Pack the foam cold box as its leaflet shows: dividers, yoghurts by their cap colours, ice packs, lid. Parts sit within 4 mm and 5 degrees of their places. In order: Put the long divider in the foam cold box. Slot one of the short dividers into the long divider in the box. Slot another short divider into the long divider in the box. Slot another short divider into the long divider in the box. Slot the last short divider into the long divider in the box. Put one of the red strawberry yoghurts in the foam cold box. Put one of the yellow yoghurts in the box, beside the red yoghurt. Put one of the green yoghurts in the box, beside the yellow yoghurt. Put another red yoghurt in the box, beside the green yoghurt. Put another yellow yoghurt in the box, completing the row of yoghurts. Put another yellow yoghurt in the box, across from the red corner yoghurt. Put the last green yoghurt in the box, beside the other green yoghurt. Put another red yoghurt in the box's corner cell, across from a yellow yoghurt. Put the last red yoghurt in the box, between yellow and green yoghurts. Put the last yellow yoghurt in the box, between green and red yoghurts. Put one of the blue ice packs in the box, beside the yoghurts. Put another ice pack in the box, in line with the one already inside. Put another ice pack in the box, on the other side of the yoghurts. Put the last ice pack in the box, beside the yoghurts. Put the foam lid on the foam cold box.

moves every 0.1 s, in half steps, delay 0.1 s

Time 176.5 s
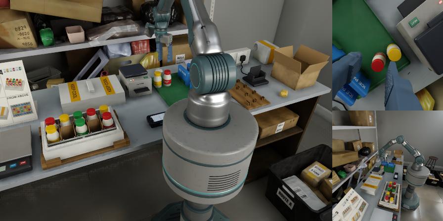C536 R495659590500600498414501552048e516542516

R511556520
R502532504
hold
hold
hold
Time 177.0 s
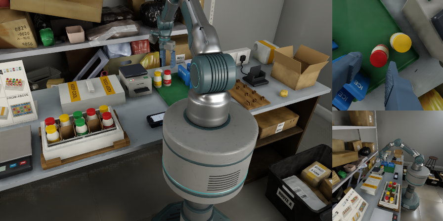C536 R498669595500600499414500552048e516547520

hold
hold
R499498497
R498498496
hold
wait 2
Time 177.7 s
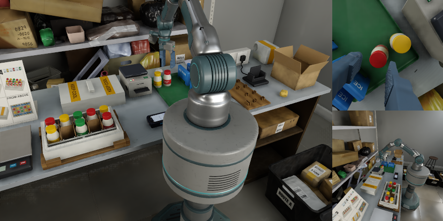C536 R497669595500600499414500552048e516547520

R501510498500502500500
R501524498
R501538498
R500540500
R501536498
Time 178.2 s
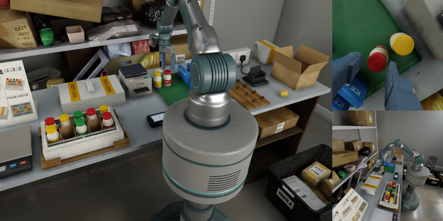C536 R497677595500600499415501552048e515552522

R501526498501500498485
R503514495
R503502495
hold
R502498497
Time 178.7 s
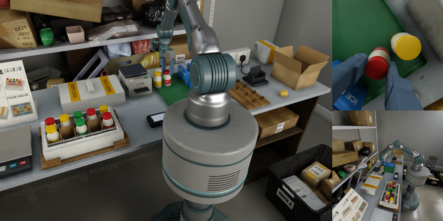C536 R498681594501600499415501553038e515554523

R501498498500500500492
hold
hold
hold
R502476497
R501450496
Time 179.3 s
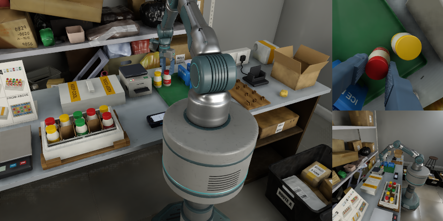C536 R498681594500600499415501553038e515553523

R499418497
R497400493
R490392483500498500500
R479394471
R464408454500498500500
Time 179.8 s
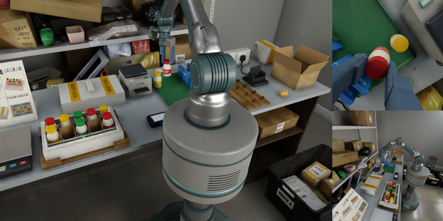C536 R497658592500600500415500552038e516537513

R454428437497496501500
R444452423
R437472416500498500500
R433488411500498500500
R433496411497496501500
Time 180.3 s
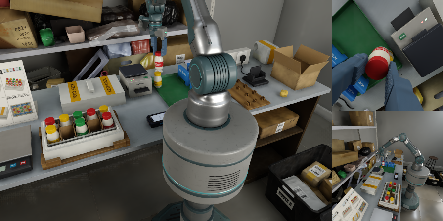C536 R482644574500600501413500550038e510523498

R434498412497496501500
R434498412499496502500
R433496411
R434498409500496500500
R434498412
